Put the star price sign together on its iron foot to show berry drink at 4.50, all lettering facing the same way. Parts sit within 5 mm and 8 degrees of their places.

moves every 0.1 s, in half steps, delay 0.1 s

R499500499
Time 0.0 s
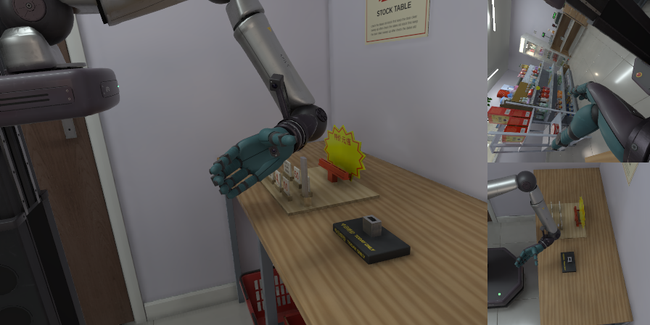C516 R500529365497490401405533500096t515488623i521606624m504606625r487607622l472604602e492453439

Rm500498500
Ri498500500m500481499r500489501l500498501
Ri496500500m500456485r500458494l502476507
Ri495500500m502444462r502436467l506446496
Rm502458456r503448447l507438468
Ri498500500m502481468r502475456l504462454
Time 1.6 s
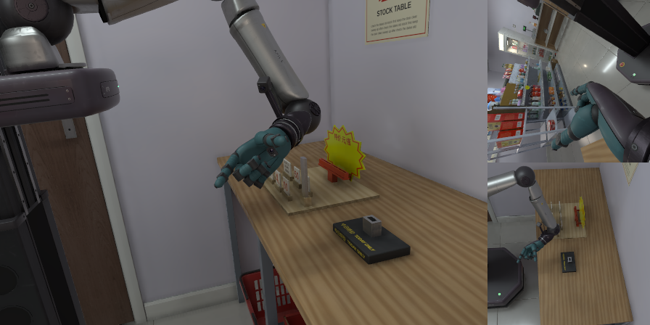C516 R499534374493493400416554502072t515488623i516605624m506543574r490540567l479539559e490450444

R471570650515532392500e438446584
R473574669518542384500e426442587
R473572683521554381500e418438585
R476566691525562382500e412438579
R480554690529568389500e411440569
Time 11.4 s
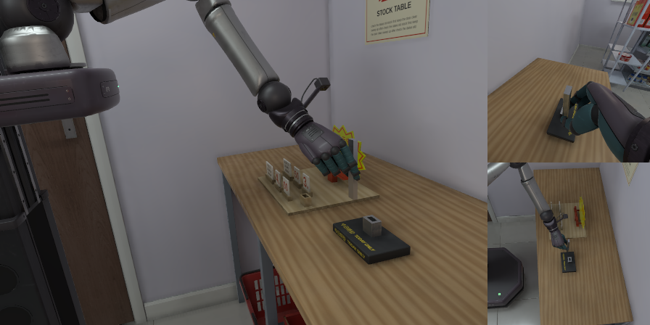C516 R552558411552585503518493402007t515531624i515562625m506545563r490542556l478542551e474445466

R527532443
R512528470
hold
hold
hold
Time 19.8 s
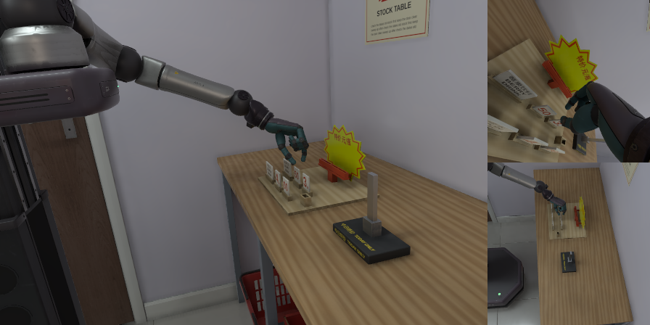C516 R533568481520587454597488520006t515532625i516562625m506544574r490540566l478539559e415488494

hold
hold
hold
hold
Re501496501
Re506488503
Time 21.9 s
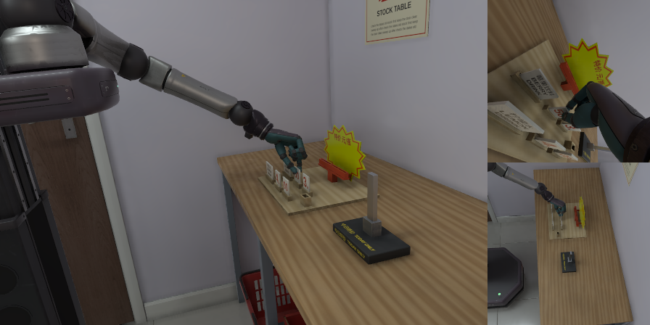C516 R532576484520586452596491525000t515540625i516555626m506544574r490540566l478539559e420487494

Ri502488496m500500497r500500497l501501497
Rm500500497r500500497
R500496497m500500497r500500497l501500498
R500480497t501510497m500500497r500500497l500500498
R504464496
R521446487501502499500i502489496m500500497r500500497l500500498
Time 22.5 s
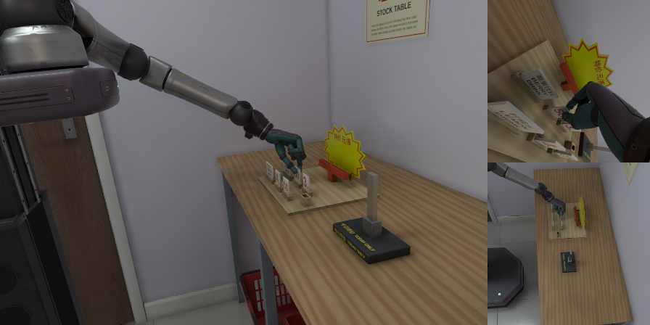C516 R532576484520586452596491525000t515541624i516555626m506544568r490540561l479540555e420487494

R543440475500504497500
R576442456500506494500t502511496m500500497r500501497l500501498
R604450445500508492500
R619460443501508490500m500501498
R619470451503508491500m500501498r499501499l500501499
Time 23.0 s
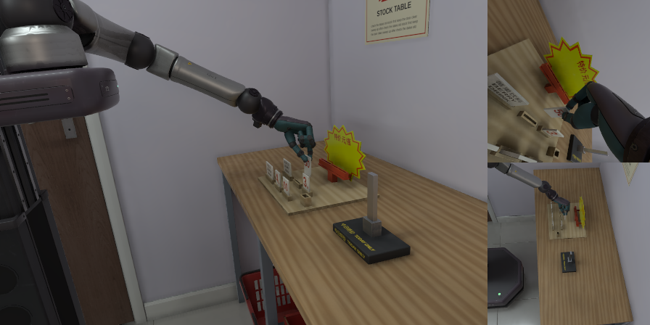C516 R542566479521585452597489523000t515541624i517555626m506544565r490541557l478541552e428480494

R603480469501504493500
R582488485
R552494495r500502499
hold
hold
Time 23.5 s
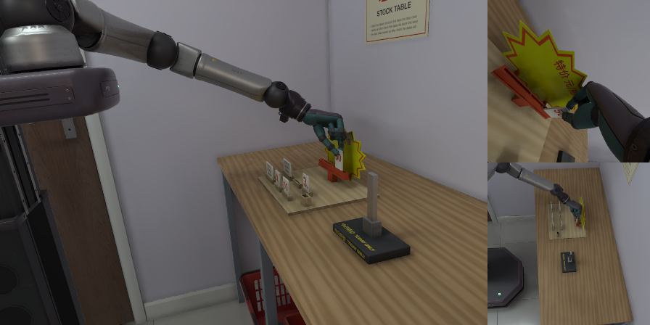C516 R562562474523585452597485519000t515541624i517555626m506545563r490542556l478542551e444482489

hold
hold
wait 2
R499498499e506494500
Re508488500
hold
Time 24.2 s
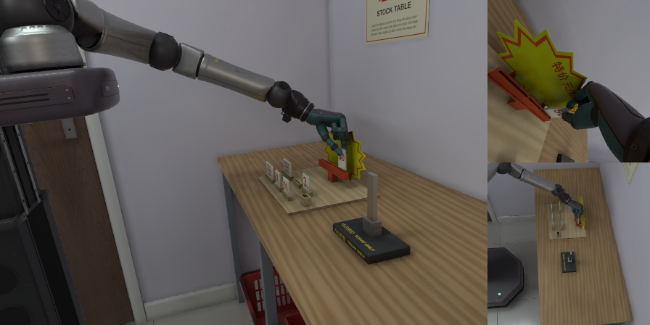C516 R563562474523584452597485520000t515541624i517555626m506545563r490543556l478542551e445482489

R499500496500500497500
R497504494
R496510496
R497510497
R499512499
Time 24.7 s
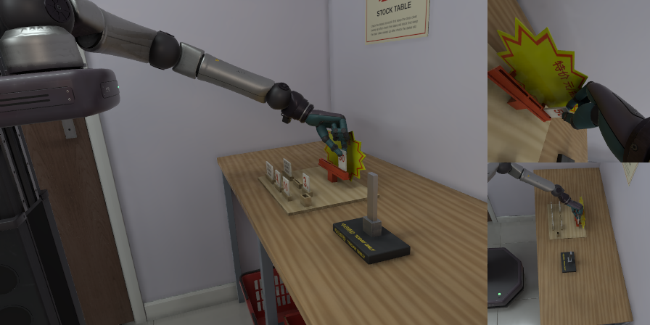C516 R563563473524584452597484519000t515541624i517555626m506545563r490543556l478542551e445482489

R500510497501500496500
R500510497503500494500
R500510500503500494500
R500510500501500496500
R500510497t503511496i501490496
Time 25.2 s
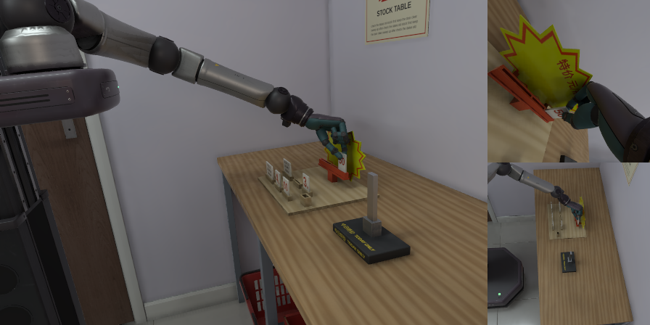C516 R563565474526584452596481519000t515541624i517555626m506545563r490543556l478542551e444486488

R500510497
R499508499e501508496
Re503502497
hold
R499500496
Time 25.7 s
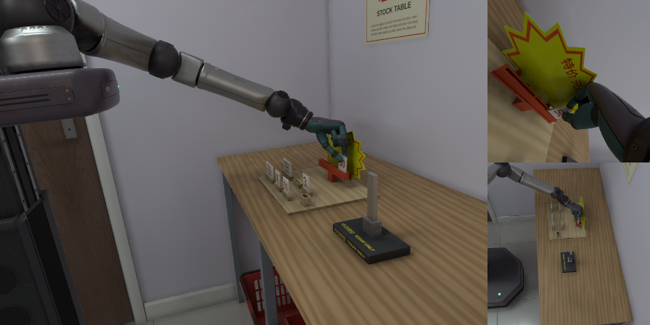C516 R563567474527584452596480519000t515541624i516555626m506545563r490543556l478542551e444488487

hold
hold
hold
Re506492500
Re511482500
Re517472500
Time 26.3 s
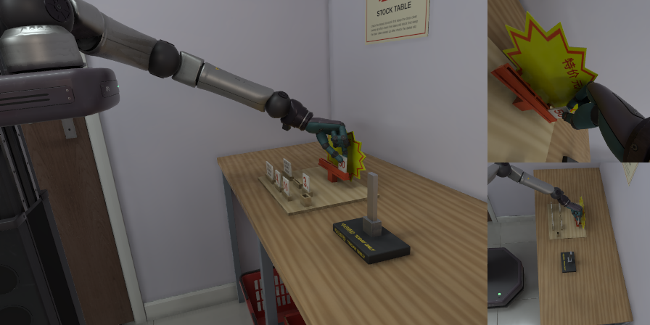C516 R563567473527584452596480519000t515541624i516555626m506545563r490543556l478542551e444487487

Re520466500
Re521464498
Re523464497
Re524468495
Re525468494
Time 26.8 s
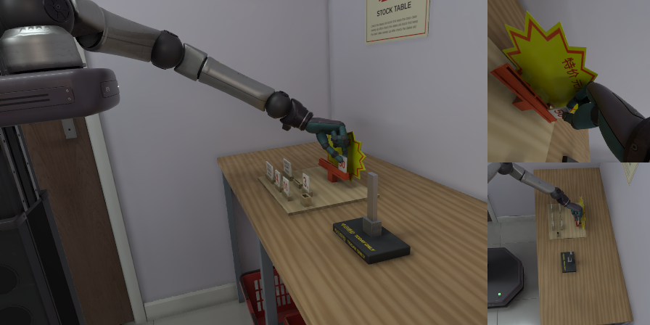C516 R563567473527584452596480519000t515541624i516555626m506545563r490543556l478542551e448481487

Re524466493
Re528468491
Re527468490
Ri502490497e529462487
R497500497501496493500t502505499i501495499
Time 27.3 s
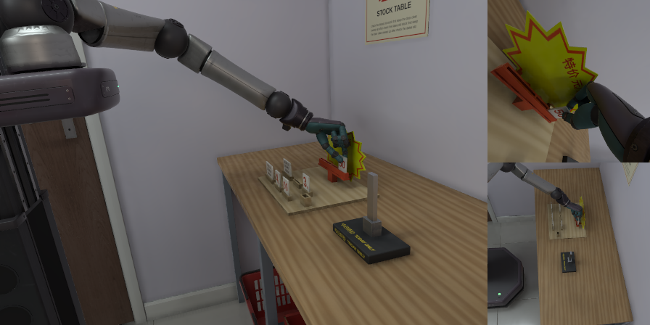C516 R563567473527584452596480519000t515541624i516555626m506545563r490543556l478542551e452474486

R491500497501490482500t500499500i499500500e459538516
R487502496501486476500t500497500i499502500e430576524
R487500496502486475500t500496500i499504500e418590521
R491498497503488480500t500492500i499507499m500499503r500498502l500499502
Rt500493500m500500504r500499504l501498503
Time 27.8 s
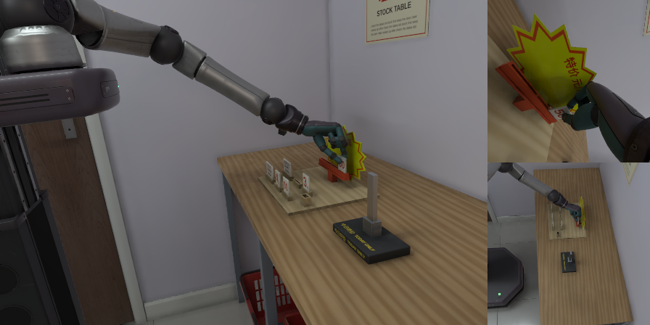C516 R563568473536581454593472524000t515539624i516557626m507545563r490543556l478542551e446481488

Ri500503500m500497506r500498507l501498506
Rt500499500m500499506l500500504
Ri500499500m500500504r500500504l500500502
Rm500501504r500500502l500500502
Rm500501503r500500502
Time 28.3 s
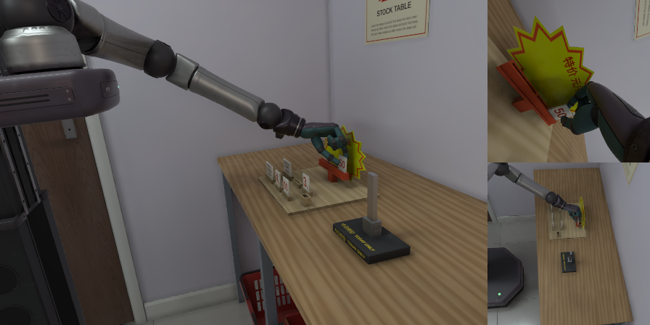C516 R562567473543579456590466527006t515532624i516562626m507543570r490541563l478540557e441487489

R496486499
R494468497m499500502r500500502l500500501
R475454498r500499501
R446450498t501499500m500500501l501500501
R420460511500500503500
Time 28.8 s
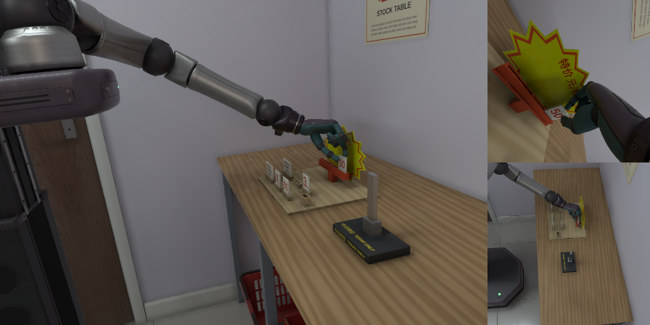C516 R561564473543579456590466527005t515532624i515562625m506543574r490541566l478540559e439485490

R400472531499502507500t500499500
R399490555497502514500
R408504581495504520500
R417512598495504526500
R424514610495504526500
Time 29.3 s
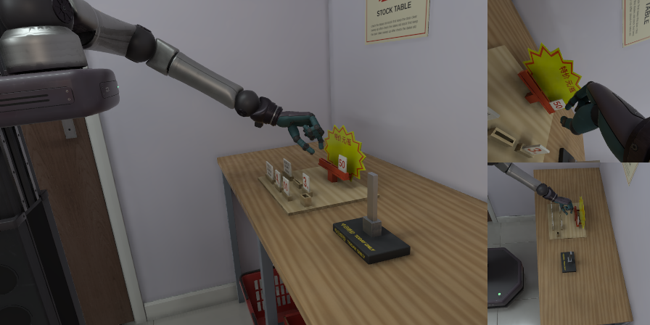C516 R544560480538581455592471527006t515531624i515562625m507543574r490540566l479540559e428473495

R430520607495504526500
R437532600496502524500
R449538581497502520500e544484487
R463540559499502516500
R477530536
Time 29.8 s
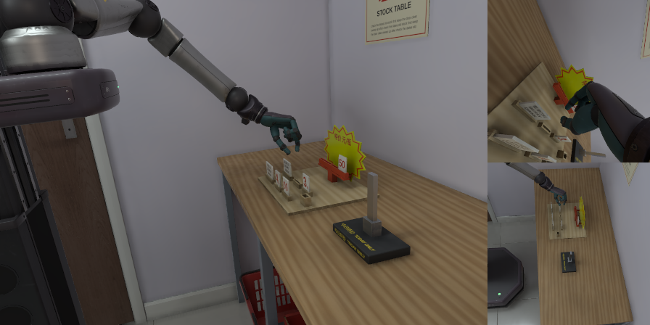C516 R531565500524584452596487526006t515531624i515562625m507543574r490540566l479540559e435459494

R486520517
hold
hold
hold
hold
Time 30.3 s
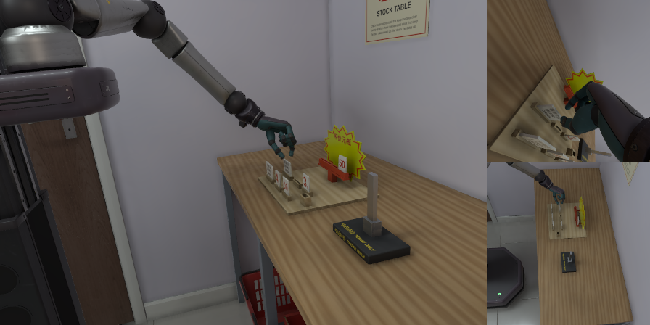C516 R528569505520585451596491525006t515531624i515562625m507543574r490540566l479540559e438461493

R497512497
R497526497t500505500i500495500
R499536496
R500536497t500505500i501495500
R500526497t500505500i501494500
Rt500505500i501495500
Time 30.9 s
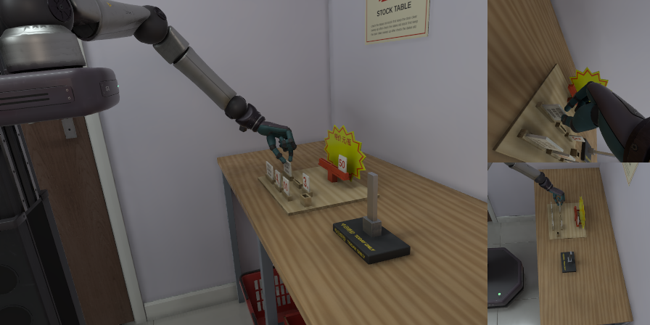C516 R528574505520585451596491525000t515536624i516557626m507543574r490540566l479540559e438465493

Rt500505500i501494500
Rt500502499i500496499
Rt501506498i501492497m500500498r500500499l500500499
Rt502510496i502489496m500500497r500500497l500500497
Rt502513496i501492497m500500497
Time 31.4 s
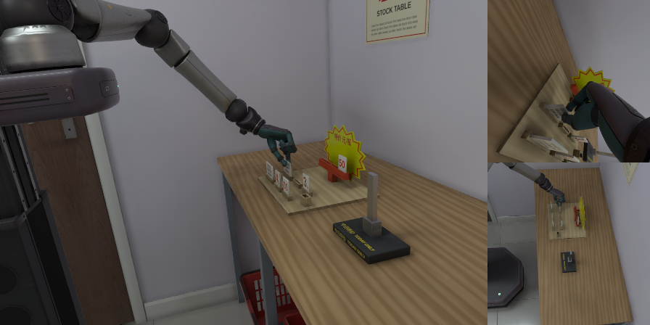C516 R528576505520585451596491525000t514537625i517552626m507544574r490540566l479540559e439467493

Rt502512496i501494497m500500497r500500497
R497498497i501494497m500500497r500500497l501501498
R499482499i501494497m500500497l501501498
R503466497i501494497m500500497r500500497l501501498
R520448491i501494497m500500497r500500497l500500498
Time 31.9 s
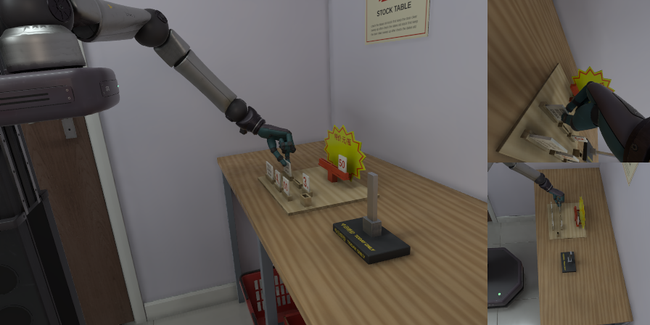C516 R528575505520585451596491525000t515537625i517551625m507544568r490540561l479541555e439466493

R542438482500502497500
R576438470503506494500i501494497m500500497r500501498l500500498
R603446460503510491500
R617458460503510491500
R618468467503508491500i501495497m500501498r499501499l500501499
